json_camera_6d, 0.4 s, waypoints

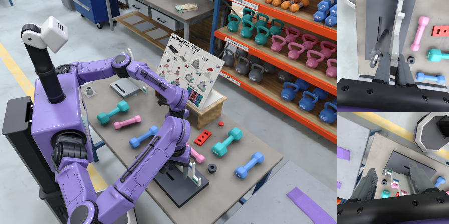R 23 206 908, 1 72 69, -97 -17 19, 66. L 37 91 1182, 0 72 69, 77 -44 46, 16. Base. Camera 1181, -1 -72 -70
{"right": {"position": [0.023, 0.206, 0.908], "rotation": [-0.260, 0.672, -0.693, -0.965, -0.174, 0.194], "gripper": 0.066}, "left": {"position": [0.037, 0.091, 1.182], "rotation": [-0.634, -0.535, 0.558, 0.773, -0.442, 0.455], "gripper": 0.016}, "base": [0.000, 0.000, 0.000]}

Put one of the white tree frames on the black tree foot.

{"right": {"position": [0.022, 0.206, 0.907], "rotation": [-0.260, 0.672, -0.693, -0.965, -0.173, 0.195], "gripper": 0.066}, "left": {"position": [0.036, 0.094, 1.186], "rotation": [-0.633, -0.535, 0.560, 0.775, -0.437, 0.457], "gripper": 0.001}, "base": [0.000, 0.000, 0.000]}
